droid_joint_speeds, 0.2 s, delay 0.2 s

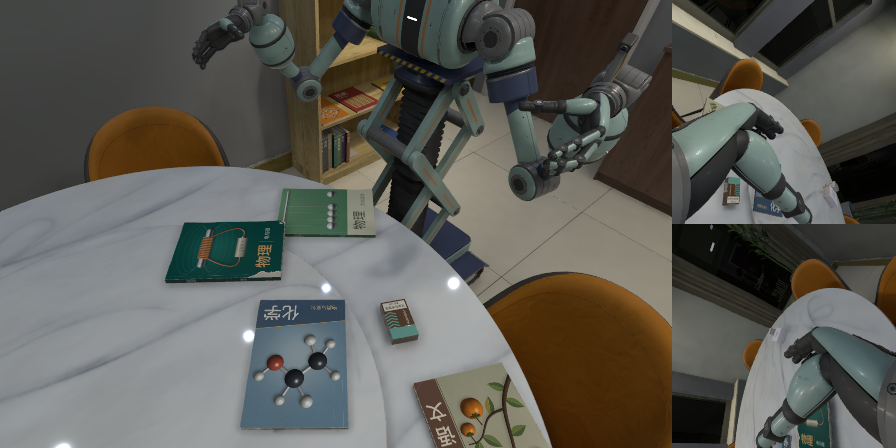R joints 28 19 9 126 49 -79 95, 571 -198 369, 41 91 -4, 85 -40 -33, 96, tips 15 -12 123, 21 105 124, 4 106 125, -13 106 122. L joints 3 30 74 137 71 -92 86, 347 503 388, 84 -54 -10, -51 -83 22, 96, tips 15 12 123, 21 -106 124, 4 -106 125, -13 -107 122. Torso joints 378. Camera 944 739 716, -44 -57 -70, -79 61 0

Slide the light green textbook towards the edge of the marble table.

[-0.49, -0.09, -0.25, 0.46, -0.94, 0.60, -0.45, 0.21, 0.001, 0.031, -0.001, 0.000, -0.036, -0.001, 0.000, -0.034, 0.000, 0.000, -0.035, 0.000, -0.10, -0.26, -0.29, 0.15, -0.21, 0.30, -0.51, 0.00, 0.000, 0.000, 0.000, 0.000, 0.000, 0.000, 0.000, 0.000, 0.000, 0.000, 0.000, 0.000, 0.000]
